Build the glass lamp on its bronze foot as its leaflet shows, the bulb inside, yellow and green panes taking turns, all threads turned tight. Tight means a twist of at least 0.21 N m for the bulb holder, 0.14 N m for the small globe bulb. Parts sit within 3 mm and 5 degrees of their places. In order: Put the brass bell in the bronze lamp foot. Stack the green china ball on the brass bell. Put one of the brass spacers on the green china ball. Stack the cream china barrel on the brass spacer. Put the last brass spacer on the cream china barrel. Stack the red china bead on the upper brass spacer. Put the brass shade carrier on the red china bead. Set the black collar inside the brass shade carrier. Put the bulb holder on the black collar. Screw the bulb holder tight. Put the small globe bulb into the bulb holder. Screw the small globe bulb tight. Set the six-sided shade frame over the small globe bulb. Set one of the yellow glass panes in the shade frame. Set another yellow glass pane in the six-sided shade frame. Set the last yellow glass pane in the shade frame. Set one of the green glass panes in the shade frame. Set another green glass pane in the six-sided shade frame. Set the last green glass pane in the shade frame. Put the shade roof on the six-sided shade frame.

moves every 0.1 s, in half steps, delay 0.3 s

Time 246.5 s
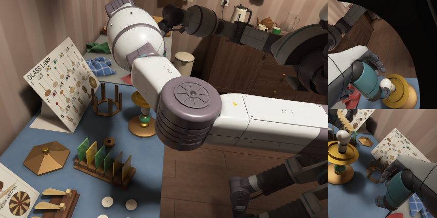C537 R497627499502600498411501455040t521528653i530588655m506588654e619592561 L498607441497600497412496452045t522474653i533410655m509409655e518569334

R428520425500526500500 L492504390e521508408
R405534453502526499500 L492512390e525510407
R398544478502526499500 L495516391e528512410
R396548495502526501500 L495522393e529516416
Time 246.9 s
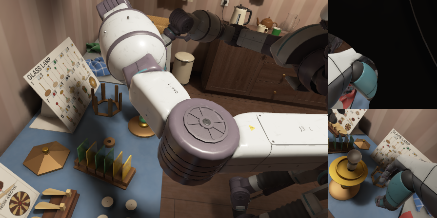C537 R499626478501600498404501473040t521528653i530588655m506588654e610598557 L497603419497600498412496452045t522474653i533410655m509409655e521568314

R395548510503524503500 L496522409e528516431
R397554518502524501500 L498522432e521514450
R396554523502524501500 L499516461e511508474
R399556524502524501500 L499510484
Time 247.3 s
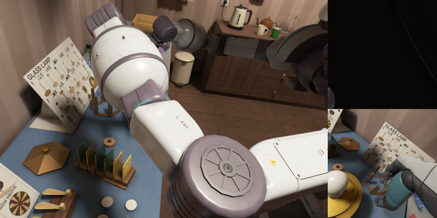C537 R479633472501600498400501491040t521528653i530588655m506588654e591609546 L496606397497600498412496452045t522474653i533410655m509409655e526571296

R411546522503520503500
R432536518503514503500
R460524512503508503500
R481512508
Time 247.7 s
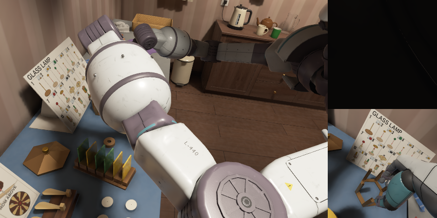C537 R459644476501600499400502508040t521528653i530588655m506588654e578616535 L496609387498600498412497452045t522474653i533410655m509409655e529573288

R497504503502502501500
hold
hold
R497522503
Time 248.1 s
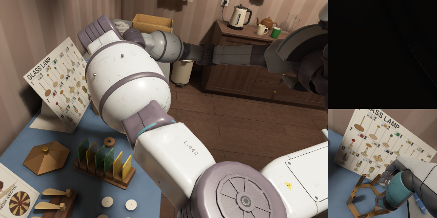C537 R449649478500600500401500515040t521528653i530588655m506588654e573618530 L496609387498600497412497452045t522474653i533410655m509409655e529573288

R496544501e506510498
R496560501
R498556501
R500558500
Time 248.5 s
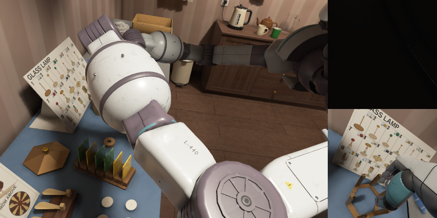C537 R449650478500600500401500515040t521528653i530588655m506588654e573619530 L496609387498600497412497452045t522474653i533410655m509409655e529573288

R500558500
R500554500
R500546500
R500530500
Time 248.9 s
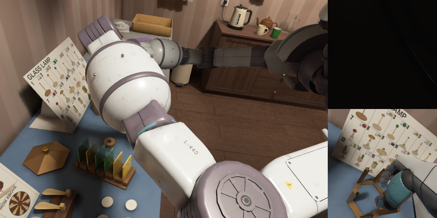C537 R448662478500600500401500515040t521528653i530588655m506588654e574622529 L496609387498600497412497452045t522474653i533410655m509409655e529573288

hold
hold
hold
Rt497483500i500512500
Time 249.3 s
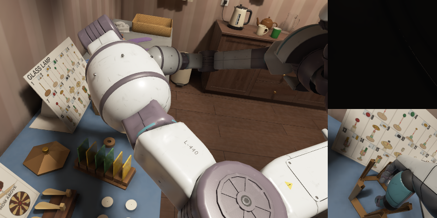C537 R448671478500600500401500515040t521528653i530588655m506588654e576626528 L496609387498600497412497452045t522474653i533410655m509409655e529573288

hold
Rt498487500i500512500
Rt499492500i500513500
Rt498487499i500514500
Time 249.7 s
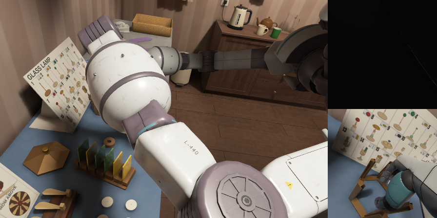C537 R448671478500600500401500515052t520519653i530594655m506588654e576626528 L496609387498600497412497452045t522474653i533410655m509409655e529573288

Rt498484498i499514499
Rt498484498i500511499
Rt499484498i500509498
Ri502507498
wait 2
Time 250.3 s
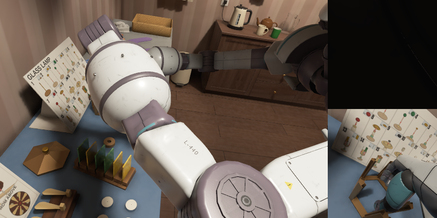C537 R448671478500600500401500515056t520517653i529599656m506588654e576626528 L496609387498600497412497452045t522474653i533410655m509409655e529573288

hold
R500486500
R502468499
R505440496500496500500e496472514
R512414492500492500500e495462518
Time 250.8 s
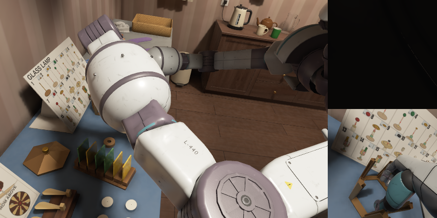C537 R448671478500600500401500515054t520517653i530595654m506588654e576626528 L496609387498600497412497452045t522474653i533410655m509409655e529573288

R517392489500488500500e496458522
R523384487499484498500e496458520
R525382486499482498500e493456519 L500500500
R523378485498484501500e492454517
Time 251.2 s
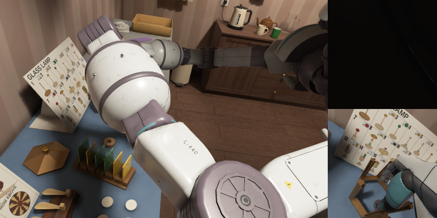C537 R450658477500600501401500512054t520517653i530595654m506588654e575622530 L495609387498600497412497452045t522474653i533410655m509409655e529573288

R525380486498484501500e489454514
R525380486499484498500e486454510
R526380484499482498500e483452507
R528380481499482498500
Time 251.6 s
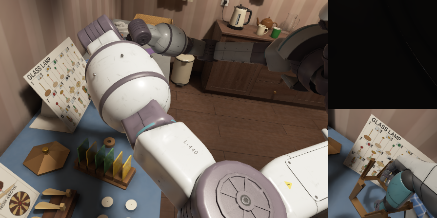C537 R454635474499600500400499501054t520517653i530595654m506588654e574613534 L495609387498600497412497452045t522474653i533410655m509409655e529573288

R537384477500482500500
R548392471500482500500
R564408464499482498500
R579426456499480498500
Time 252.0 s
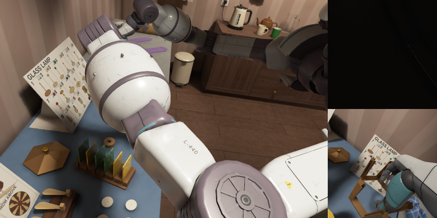C537 R460612471500600500401500488054t520517653i530595654m506588654e572604535 L495609387498600497412497452045t522474653i533410655m509409655e529573289

R592456445499480498500e515484516
R599482439498482499500e522494518
R601506439499484498500
R596520444499484498500
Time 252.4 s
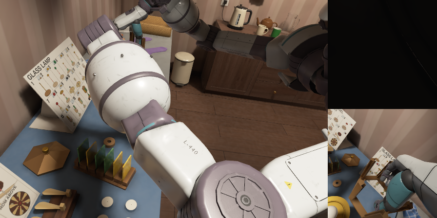C537 R473595463499600501403499475054t520517653i530595654m506588654e571598537 L495609387498600497412497452045t522474653i533410655m509409655e529573288

R575526457499486498500
R550528471497490497500
R523520485
hold
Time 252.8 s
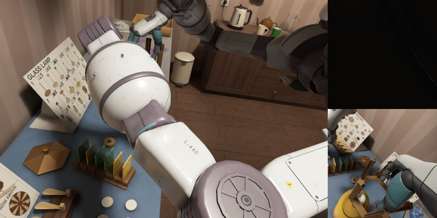C537 R493597451499600501407499464054t520517653i530595654m506588654e576598540 L495609387498600497412497452045t522474653i533410655m509409655e529573288

R500500500
hold
hold
R501516502
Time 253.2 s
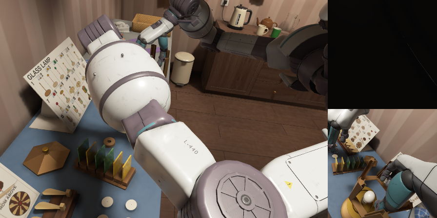C537 R497600449500600500408500462054t520517653i530595654m506588654e579601542 L495609387498600497412497452045t522474653i533410655m509409655e529573288

R499538504
R499558504
R501564502501500502500
R500566500
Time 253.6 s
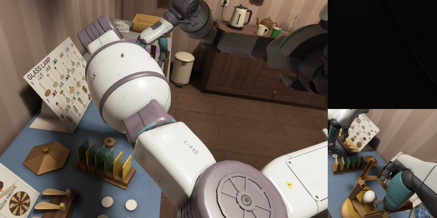C537 R497602449500600500408500462054t520517653i530595654m506588654e579601542 L495609387498600497412497452045t522474653i533410655m509409655e529573288

R500564500
R500552500e521514508
R502542499
R502530499
